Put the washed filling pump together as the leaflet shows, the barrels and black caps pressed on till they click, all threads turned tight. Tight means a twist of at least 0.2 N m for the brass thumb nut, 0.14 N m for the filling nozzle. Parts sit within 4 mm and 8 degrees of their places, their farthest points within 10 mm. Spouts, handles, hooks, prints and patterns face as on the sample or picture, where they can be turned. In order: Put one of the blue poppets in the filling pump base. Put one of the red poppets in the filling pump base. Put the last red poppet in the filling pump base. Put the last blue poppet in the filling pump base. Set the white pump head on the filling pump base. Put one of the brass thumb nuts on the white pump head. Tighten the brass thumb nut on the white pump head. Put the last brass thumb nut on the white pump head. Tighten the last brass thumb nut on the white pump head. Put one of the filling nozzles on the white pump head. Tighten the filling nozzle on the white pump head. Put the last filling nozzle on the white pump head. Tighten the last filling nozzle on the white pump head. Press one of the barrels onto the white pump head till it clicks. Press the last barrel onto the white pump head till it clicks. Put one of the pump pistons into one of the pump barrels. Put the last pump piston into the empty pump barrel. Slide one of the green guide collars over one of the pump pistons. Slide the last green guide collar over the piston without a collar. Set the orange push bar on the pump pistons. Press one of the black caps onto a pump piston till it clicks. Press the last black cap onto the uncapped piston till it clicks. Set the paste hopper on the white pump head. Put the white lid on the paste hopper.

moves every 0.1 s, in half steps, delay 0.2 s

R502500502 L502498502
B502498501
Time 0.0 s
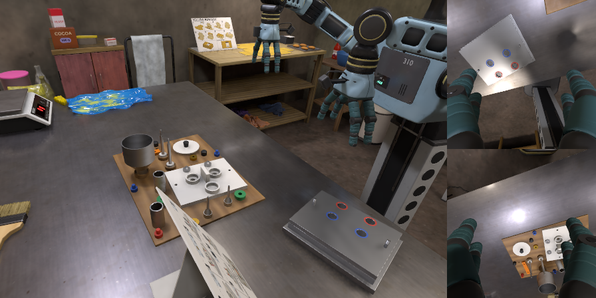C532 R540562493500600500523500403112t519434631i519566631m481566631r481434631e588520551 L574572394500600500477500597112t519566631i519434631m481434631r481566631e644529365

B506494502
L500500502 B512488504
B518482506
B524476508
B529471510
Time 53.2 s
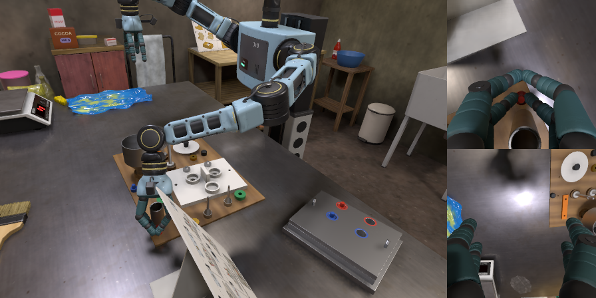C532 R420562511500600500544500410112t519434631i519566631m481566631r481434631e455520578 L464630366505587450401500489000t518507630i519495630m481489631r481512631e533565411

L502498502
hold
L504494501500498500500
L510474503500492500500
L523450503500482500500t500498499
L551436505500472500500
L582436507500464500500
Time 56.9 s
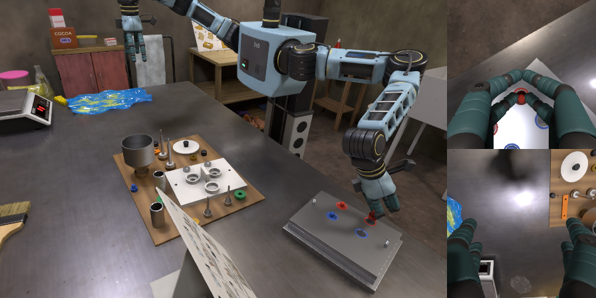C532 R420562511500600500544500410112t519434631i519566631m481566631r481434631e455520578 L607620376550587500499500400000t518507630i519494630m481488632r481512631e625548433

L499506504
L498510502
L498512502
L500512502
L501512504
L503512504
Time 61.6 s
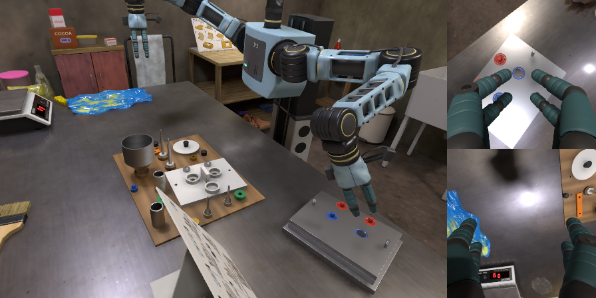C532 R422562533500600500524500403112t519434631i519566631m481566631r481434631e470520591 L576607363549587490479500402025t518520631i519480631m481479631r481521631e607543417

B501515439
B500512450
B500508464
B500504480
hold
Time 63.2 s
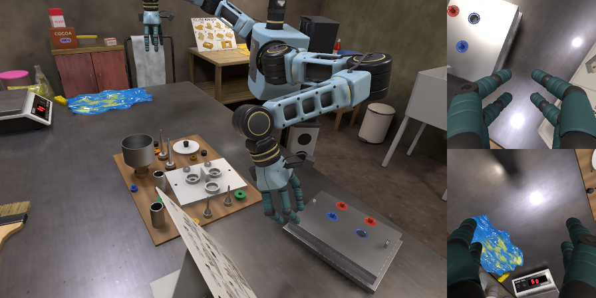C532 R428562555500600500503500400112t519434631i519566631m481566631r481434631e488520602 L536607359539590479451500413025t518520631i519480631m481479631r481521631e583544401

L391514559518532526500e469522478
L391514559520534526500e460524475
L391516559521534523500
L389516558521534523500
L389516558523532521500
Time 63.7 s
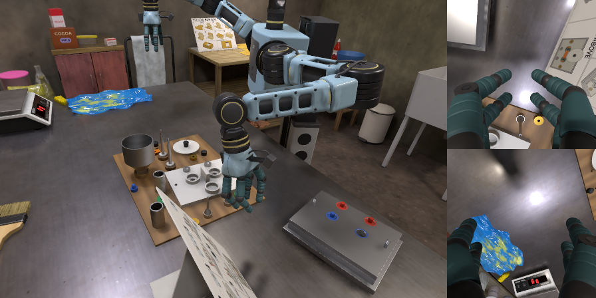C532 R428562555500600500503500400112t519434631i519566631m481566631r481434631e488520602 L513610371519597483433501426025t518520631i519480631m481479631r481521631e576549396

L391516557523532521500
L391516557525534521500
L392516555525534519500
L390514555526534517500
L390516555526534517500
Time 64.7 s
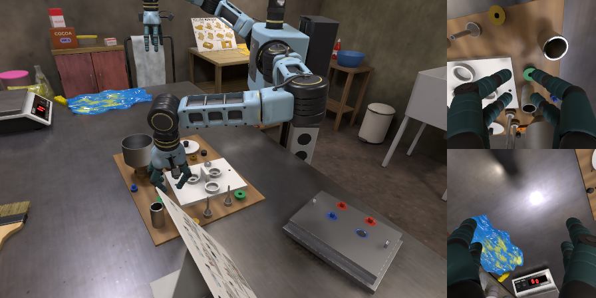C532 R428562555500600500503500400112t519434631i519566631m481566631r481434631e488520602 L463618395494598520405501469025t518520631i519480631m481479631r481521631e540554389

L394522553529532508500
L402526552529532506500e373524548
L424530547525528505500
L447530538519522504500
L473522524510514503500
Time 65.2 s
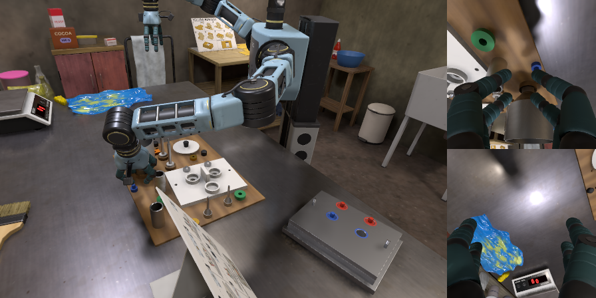C532 R428562555500600500503500400112t519434631i519566631m481566631r481434631e488520602 L440623407499590544400501494025t518520631i519480631m481479631r481521631e513559396

hold
hold
hold
hold
L504512512
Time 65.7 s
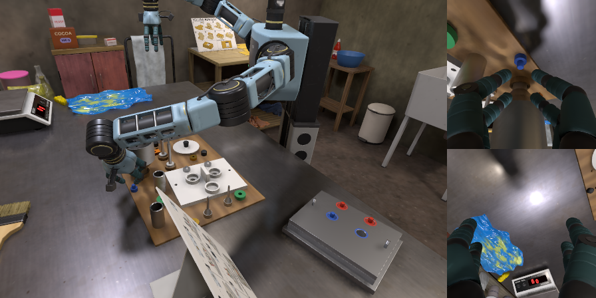C532 R428562555500600500503500400112t519434631i519566631m481566631r481434631e488520602 L435627411502587550400500503025t518520631i519480631m481479631r481521631e507561400

L505526522500498500500
L506538527
L506538527
L505526520500500502500
hold
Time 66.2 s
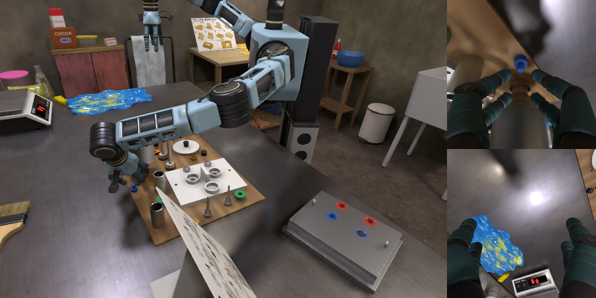C532 R428562555500600500503500400112t519434631i519566631m481566631r481434631e488520602 L435632414501587550400500502025t518520631i519480631m481479631r481521631e508563400

hold
Lt500494500i500505500m500505500r500495500
hold
Lt500494500i500505500m500505500r500495500
Lt500494500i500505500m500505500r500495500
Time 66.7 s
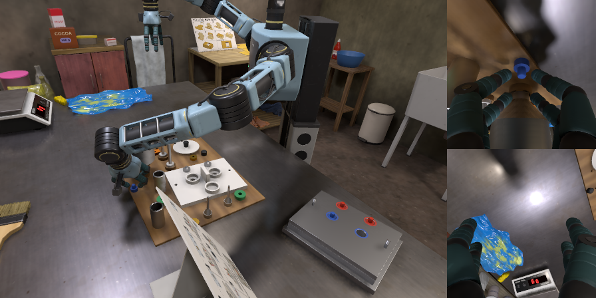C532 R428562555500600500503500400112t519434631i519566631m481566631r481434631e488520602 L435634416501587550400500502020t518517631i519482631m481481631r481519631e508564400

Lt500494500i500505500m500505500r500495500
Lt500494500i500505500m500505500r500495500
Lt500499500i500501500m500505500r500495500
Lt500500499m500505500r500495500
Lm500505500r500495500
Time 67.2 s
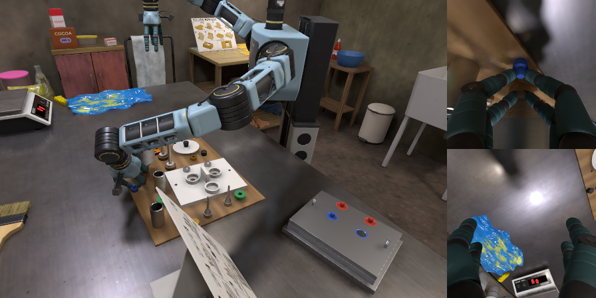C532 R428562555500600500503500400112t519434631i519566631m481566631r481434631e488520602 L435634416501587550400500502009t518510632i519486632m481489631r481511631e508564400

Li500501499m500505500r500495500
Lt500494498i500508497m500505498r500495498
Lt500488495i500517493m500513493r500487493
Lt500483492i500525488m500520487r500479487
Li500525487m500521487r500479487
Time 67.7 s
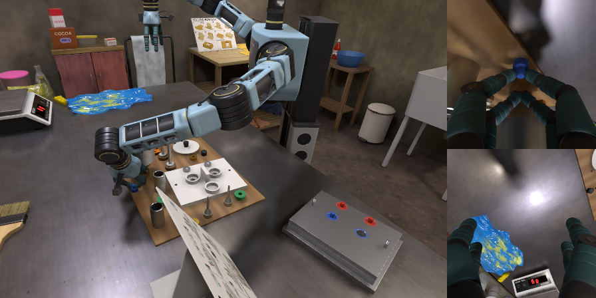C532 R428562555500600500503500400112t519434631i519566631m481566631r481434631e488520602 L435634416501587550400500502008t518510631i519486631m481494631r481506631e508564400

Li500525487
L502492498
L501486494
L501478490
L503476490
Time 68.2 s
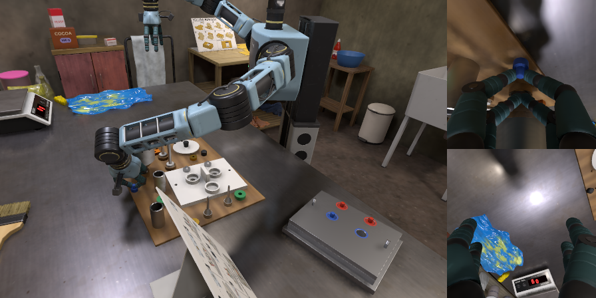C532 R428562555500600500503500400112t519434631i519566631m481566631r481434631e488520602 L435634415501587550400500502005t518509631i519487631m481495630r481505630e508564400

L503480494
hold
hold
hold
L502478502
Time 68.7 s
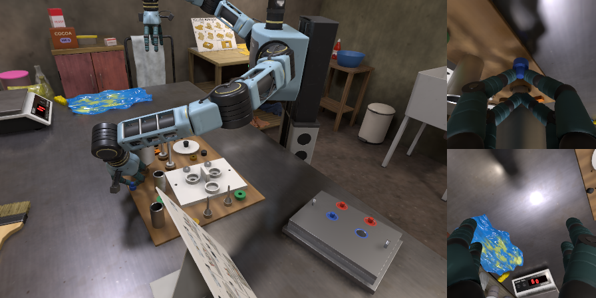C532 R428562555500600500503500400112t519434631i519566631m481566631r481434631e488520602 L435630414501587550400500502005t518509631i519487631m481495630r481505630e508563400

L502454502
L502424502
L502406502
L502394502
L502394502
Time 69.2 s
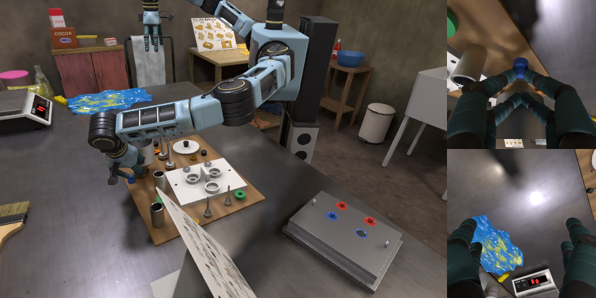C532 R428562555500600500503500400112t519434631i519566631m481566631r481434631e488520602 L435619413500587550400499502005t518509631i519487631m481495630r481505630e510559398

L502408502
L503426504
L503456504
hold
L502494502
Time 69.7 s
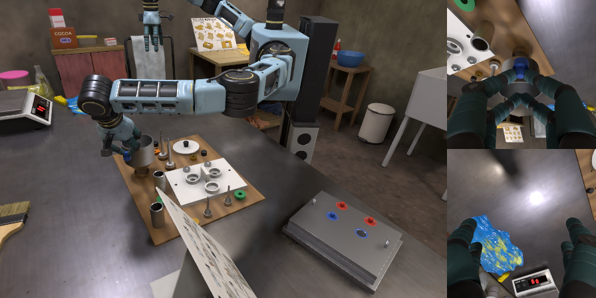C532 R428562555500600500503500400112t519434631i519566631m481566631r481434631e488520602 L435601413500587550400499502005t518509631i519487631m481495630r481505630e511554397

hold
hold
B497500504
B487499517
B472497535
B459495551
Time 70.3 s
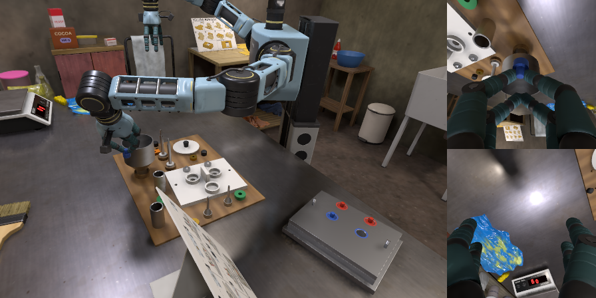C532 R428562554500600500504500400112t519434631i519566631m481566631r481434631e488520601 L437600412501587550400500501005t518509631i519487631m481495630r481505630e516554396

B452494561
B449494565
B451494563
B458495554
B469496540
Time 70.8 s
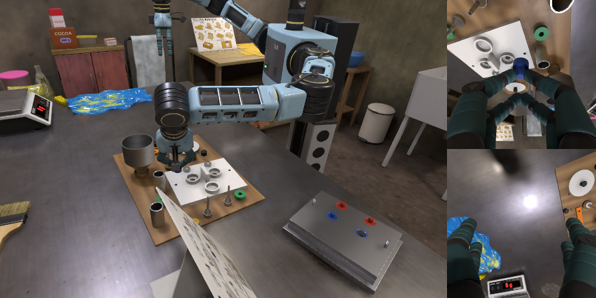C532 R448561531500600500524500403112t519434631i519566631m481566631r481434631e496520588 L485600394490587549402499481005t518509631i519487631m481495630r481505630e567554394

B482498523
hold
hold
hold
hold
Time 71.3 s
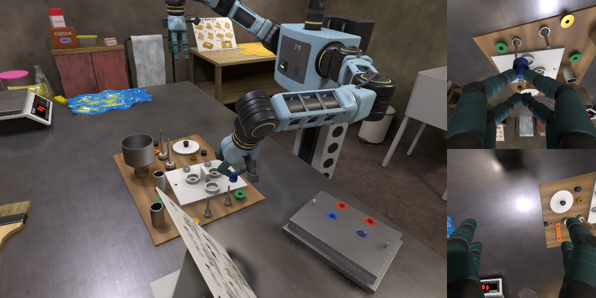C532 R457562521500600500534500406112t519434631i519566631m481566631r481434631e499520584 L508600389485587548404500471005t518509631i519487631m481495630r481505630e585554397

hold
hold
hold
hold
hold
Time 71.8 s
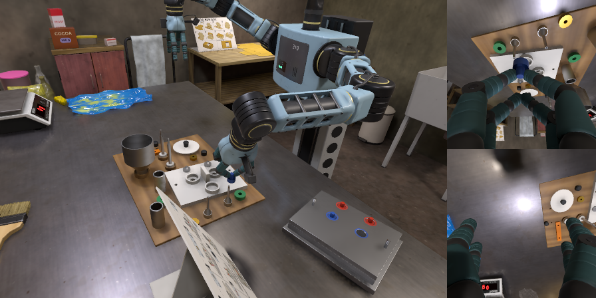C532 R457561521500600500533500406112t519434631i519566631m481566631r481434631e499520584 L508600389485587548404499471005t518509631i519487631m481495630r481505630e585554397

hold
hold
L526498496500498500500
L549502491
L582508483500494498500
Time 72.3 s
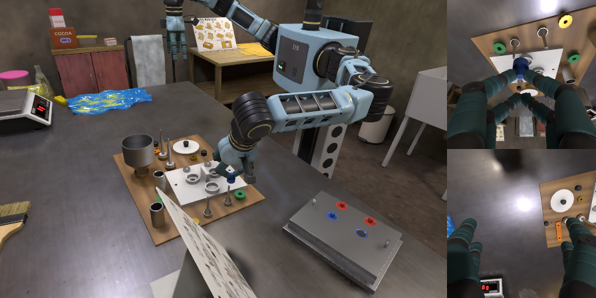C532 R457562521500600500533500406112t519434631i519566631m481566631r481434631e499520584 L508600389485587548404500471005t518509631i519487631m481495630r481505630e586554396

L602514478500494498500
L616516476500492498500i500526486
L618518476500494498500
L620518478500494498500
L618518478500494498500
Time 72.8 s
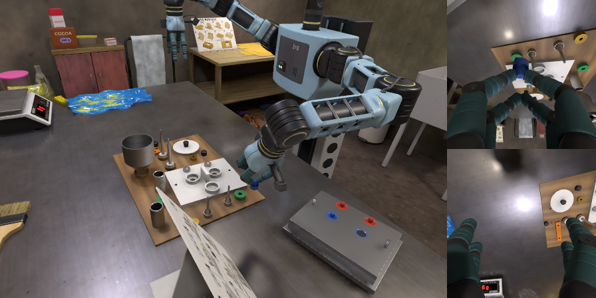C532 R457562521500600500533500406112t519434631i519566631m481566631r481434631e499520584 L527603384483587547406500466005t518509631i519488631m481495630r481505630e606554396

L618518478500492498500
L618518476501492496500
L620518476501492496500
L618518476499494496500e566498527
L618520478500494498500
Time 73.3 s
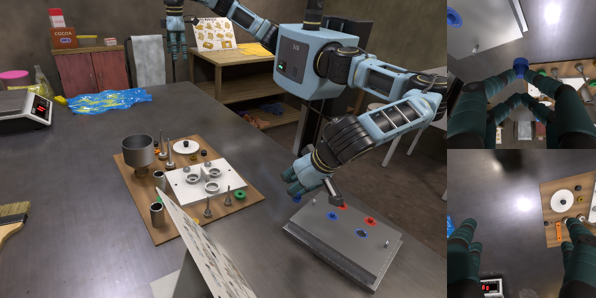C532 R457562521500600500533500406112t519434631i519566631m481566631r481434631e499520584 L556608377482587546408502460005t518509631i519488631m481495630r481505630e625553401

L618520478500494498500
L618524476499492496500
L612530477499492496500
L590536482
L565538489500496498500
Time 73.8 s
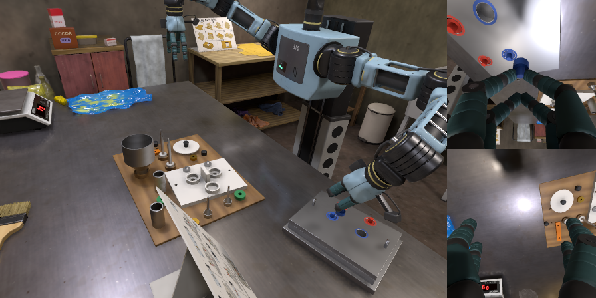C532 R457562521500600500534500406112t519434631i519566631m481566631r481434631e499520584 L580613372481587545410503456005t518509631i519488631m481495630r481505630e638552408

L536528495
hold
hold
hold
hold
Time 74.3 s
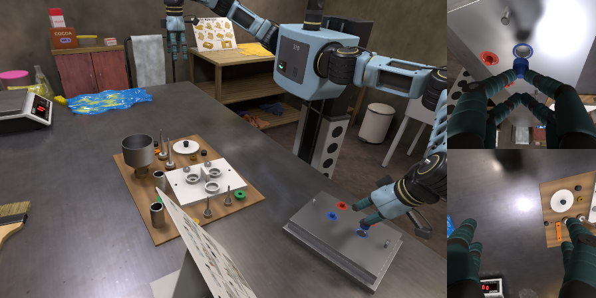C532 R457562521500600500533500406112t519434631i519566631m481566631r481434631e499520584 L591619369480588544412504453005t518509631i519488631m481495630r481505630e640551409

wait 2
L500502502
L500508502
L500512502e500510500
L500512502
L500512502
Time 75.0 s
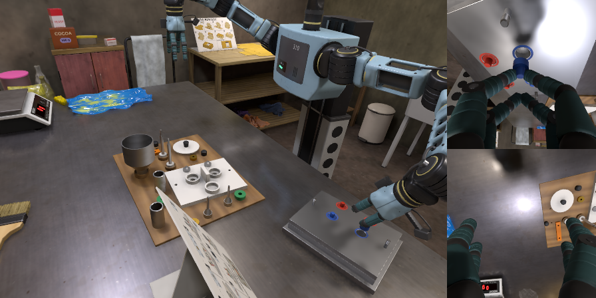C532 R457562521500600500533500406112t519434631i519566631m481566631r481434631e499520584 L590621369481588544412504453005t518509631i519488631m481495630r481505630e639552409

L500512502
L500512502
L500512502
L500512502
L500510502
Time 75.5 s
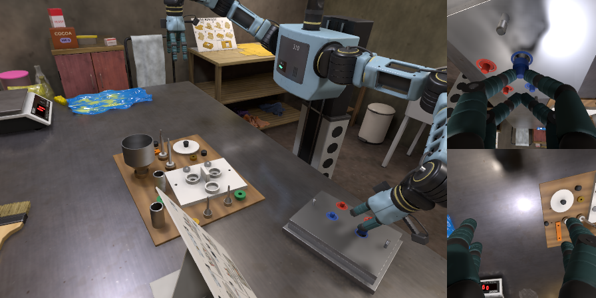C532 R457562521500600500533500406112t519434631i519566631m481566631r481434631e499520584 L590624369481588544412504453005t518509631i519488631m481495630r481505630e639553408

L502512502
L502512502
L502512502
L500512502
L500510502
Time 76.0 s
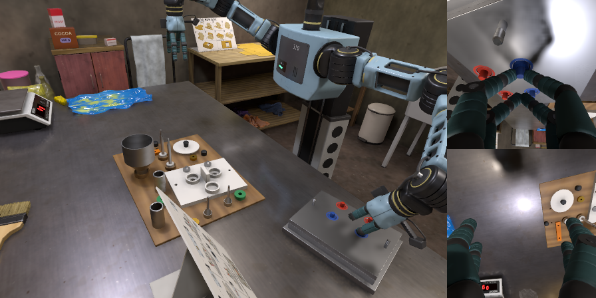C532 R457562521500600500533500406112t519434631i519566631m481566631r481434631e499520584 L590626369480588544412504454005t518509631i519488631m481495630r481505630e638553408

L500498502
hold
hold
hold
hold
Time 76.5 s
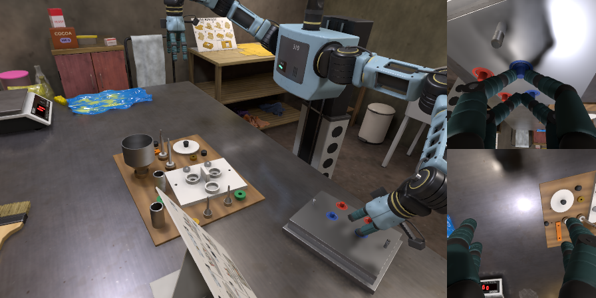C532 R457562521500600500534500406112t519434631i519566631m481566631r481434631e499520584 L590627369481588544412504453005t518509631i519488631m481495630r481505630e637553408

hold
L500496502t500489495i500519490m500515491r500484491
Lt500496499i500507498m500505498r500495498
Lt500501500i500499500m500499500r500501500
L503496504t500503500i500497500m500497500r500503500
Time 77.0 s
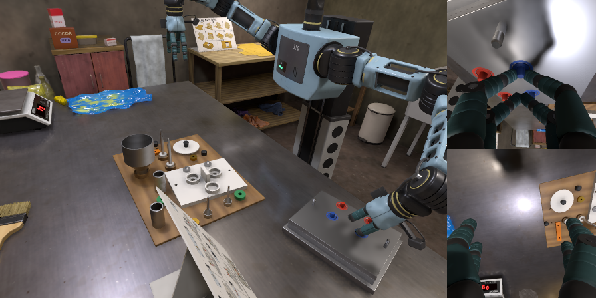C532 R457562521500600500533500406112t519434631i519566631m481566631r481434631e499520584 L590627369481588544412504453006t518510631i519488631m481494630r481505630e638553408

Lt500505500i500496500m500495500r500505500
Lt500511499i500490499m500489500r500512500
L500498502t500508500i500493500m500489501
Li500497500r500509500
L498496502i500501500
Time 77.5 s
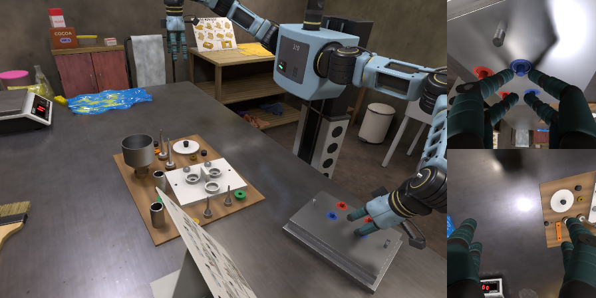C532 R457562521500600500533500406112t519434631i519566631m481566631r481434631e499520584 L590626369481588544412504453025t518520631i519479631m481484631r481515631e638553408

L491480507498500498500m500498500
L478464517496500499500
L446462536491500495500m500499500
L414470552487500496500
L394482565485500494500
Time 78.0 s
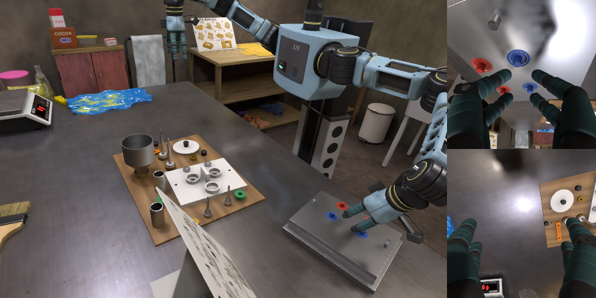C532 R457562521500600500533500406112t519434631i519566631m481566631r481434631e499520584 L584621373482590541412504453025t518521631i519480631m481480631r481520631e639552409

L386492568485500494500
L384496568487502494500
L384498568487502496500
L384496568487502496500
L384498570485500496500
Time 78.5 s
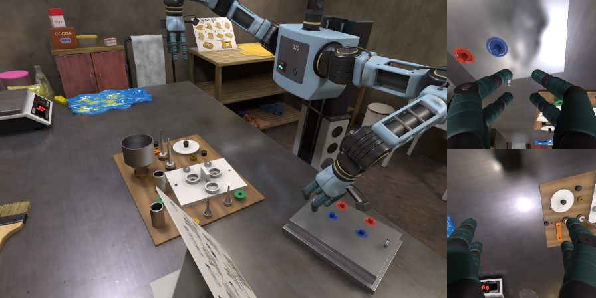C532 R457562521500600500533500406112t519434631i519566631m481566631r481434631e499520584 L559620387488594531411504454025t518521631i519480631m481480631r481520631e633551405

L384498570485500496500
L384498570485500496500
L384496568485502496500
L386498568485502496500
L386498568485500496500e378516482
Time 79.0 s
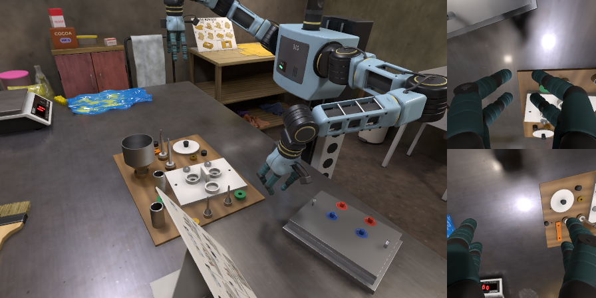C532 R457562521500600500533500406112t519434631i519566631m481566631r481434631e499520584 L533620402492598520411502454025t518521631i519480631m481480631r481520631e615555397

L384498570487500496500e374512493
L384496568485500496500e365508504
L386498570485502496500e361508517
L386504568485502496500e363504529
L390510565485502496500
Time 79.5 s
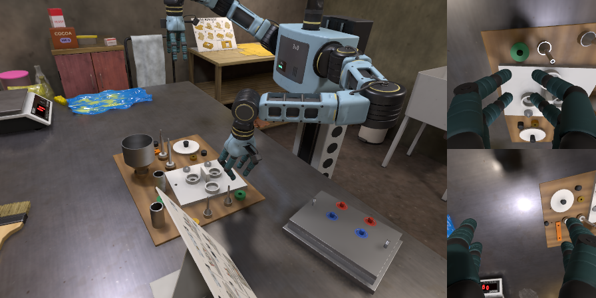C532 R457562521500600500533500406112t519434631i519566631m481566631r481434631e499520584 L509620415497599510411502455025t518521631i519480631m481480631r481520631e587558396

L407520555485502496500
L431526544487500496500
L463524525492500499500
hold
L500504500498500502500
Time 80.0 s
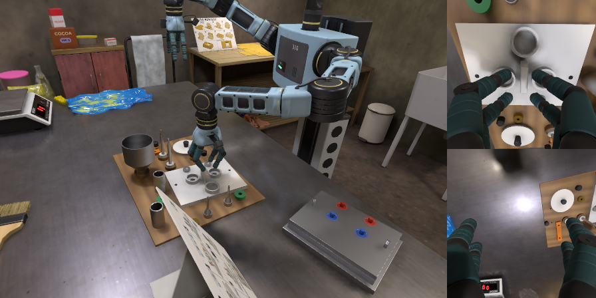C532 R457562522500600500533500406112t519434631i519566631m481566631r481434631e499520584 L490624426501600501410501455025t518521631i519480631m481480631r481520631e563559405

hold
hold
L502498502
hold
L502506502
L502518500
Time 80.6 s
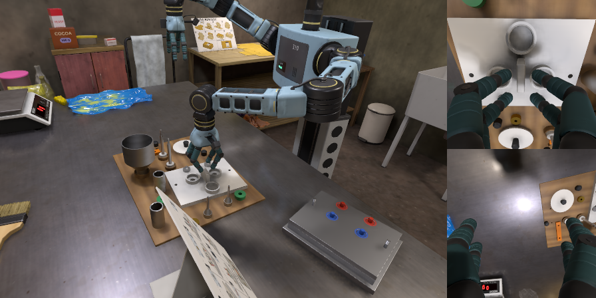C532 R457562521500600500533500406112t519434631i519566631m481566631r481434631e499520584 L490625426500600500410500455025t518521631i519480631m481480631r481520631e563559405

L502532500
L502536500
L504532501
L504518501
hold
